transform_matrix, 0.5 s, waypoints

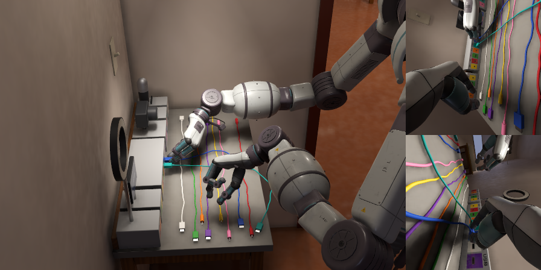R 753 -30 44, 68 36 -64, -24 93 27, 1, tips 17 43 152, 25 72 155, 9 56 78. L 550 203 97, 33 55 -77, -90 44 -7, 8, tips 21 -38 153, 23 -78 155, 9 -54 93. Base. Camera 326 1274 1084, 19 -80 -57, -98 -21 -4
right matrix: -0.695 -0.241 0.677 0.753 0.026 0.933 0.358 -0.030 -0.718 0.267 -0.643 0.044; gripper: 0.001; thumb: 0.017 0.043 0.152; index: 0.025 0.072 0.155; middle: 0.009 0.056 0.078
left matrix: -0.295 -0.897 0.328 0.550 -0.711 0.435 0.552 0.203 -0.638 -0.071 -0.767 0.097; gripper: 0.008; thumb: 0.021 -0.038 0.153; index: 0.023 -0.078 0.155; middle: 0.009 -0.054 0.093
base: 0.000 0.000 0.000

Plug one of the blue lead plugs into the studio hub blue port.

right matrix: -0.695 -0.238 0.678 0.768 0.033 0.932 0.361 -0.027 -0.718 0.273 -0.640 0.041; gripper: 0.000; thumb: 0.025 0.080 0.136; index: 0.031 0.036 0.137
left matrix: -0.296 -0.898 0.327 0.552 -0.711 0.435 0.552 0.203 -0.637 -0.069 -0.768 0.096; thumb: 0.021 -0.039 0.153; index: 0.023 -0.077 0.154
